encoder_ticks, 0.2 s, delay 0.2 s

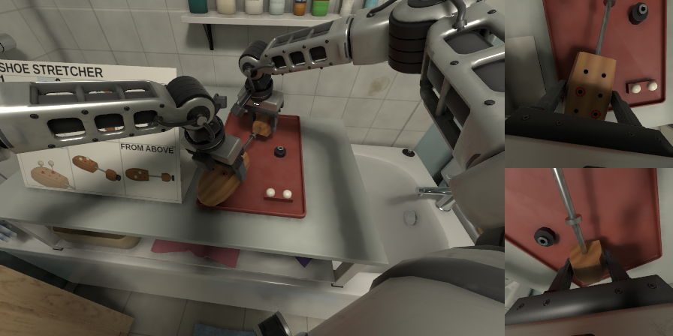R joints 104 35 -123 74 -88 70 -89, 574 -294 63, 16 -22 -96, 79 61 0, 54. L joints 96 0 -103 83 -92 63 -148, 442 -122 71, 17 -23 -96, -80 -60 0, 81. Torso joints 372. Base. Head -26 46. Camera 113 -35 426, 62 -30 -72, -43 -90 0
3231,2445,649,2889,1046,2840,1034,54,3135,2049,875,2996,1005,2766,364,81,372,0,0,2048,1756,2574

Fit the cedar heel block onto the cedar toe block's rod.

3258,2438,631,2990,1034,2840,1134,45,3134,2048,874,2996,1004,2765,365,71,373,0,0,2048,1758,2574
